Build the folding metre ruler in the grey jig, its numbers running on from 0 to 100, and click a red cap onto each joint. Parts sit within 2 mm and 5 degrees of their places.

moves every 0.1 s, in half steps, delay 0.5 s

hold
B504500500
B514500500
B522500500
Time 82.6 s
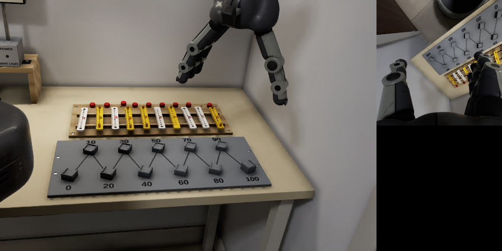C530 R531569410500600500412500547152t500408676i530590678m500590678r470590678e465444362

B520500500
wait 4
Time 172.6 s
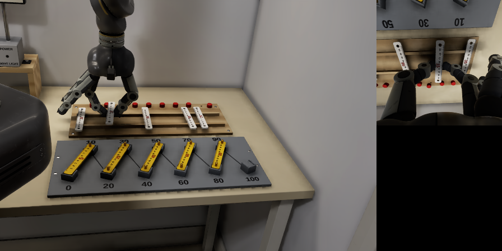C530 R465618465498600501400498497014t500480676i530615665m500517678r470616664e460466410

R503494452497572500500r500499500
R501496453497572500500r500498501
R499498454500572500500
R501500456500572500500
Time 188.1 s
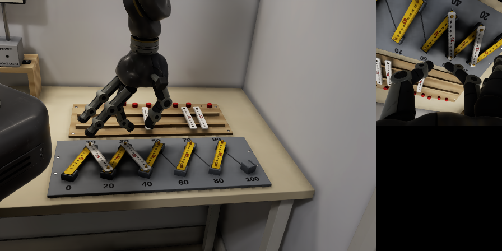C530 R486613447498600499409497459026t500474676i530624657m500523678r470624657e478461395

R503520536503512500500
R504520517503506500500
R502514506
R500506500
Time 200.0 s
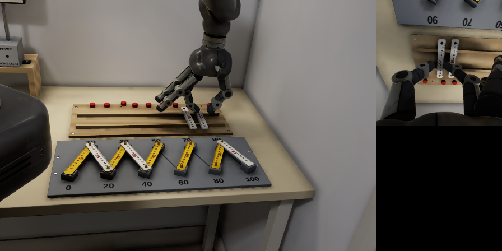C530 R526620480497600499402497482020t500476676i530624657m500520678r470621661e493491410

R499506498
R497508500
R497508500
R497508500
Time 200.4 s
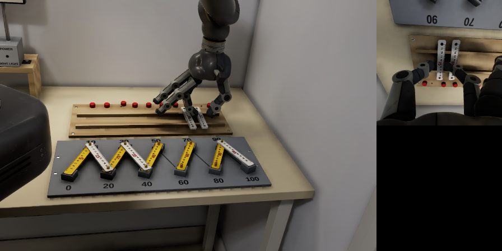C530 R526623480498600499402497482022t500476676i530624657m500522678r470625657e493493410

R497506500
R497504500
Rt500500499
R500504500
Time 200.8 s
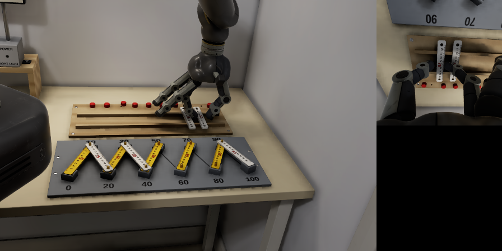C530 R526624480498600499402497482022t500476676i530624657m500521678r470625657e493494411

Rt500501499
hold
Rt500503500m500496500
Rt500504500m500495500
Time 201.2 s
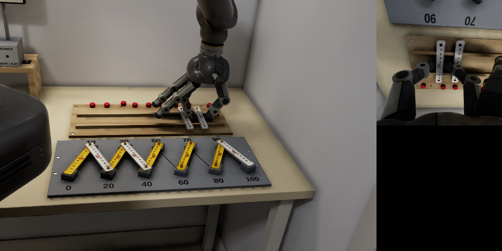C530 R526625480498600500402498482022t500476676i530624657m500521678r470625657e493494411

hold
Rt500504500m500495500
Rt500500501m500498499
Rt500502499i500496504m500496498r500495504
R499500498i500493506r500493506
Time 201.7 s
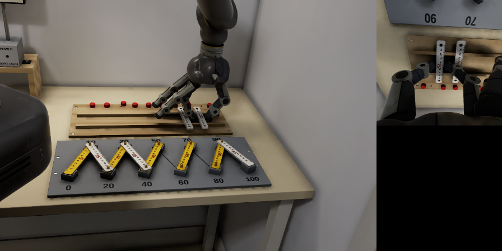C530 R526625480498600500402498482019t500477675i530624657m500520678r470625657e493494411

R499484496t500503499i500493506m500495499r500493506
R499466493500504500500r500492506
R500456477500522500500i500496503
R500458462500542500500i500496503r500495503
R500468452500558500500
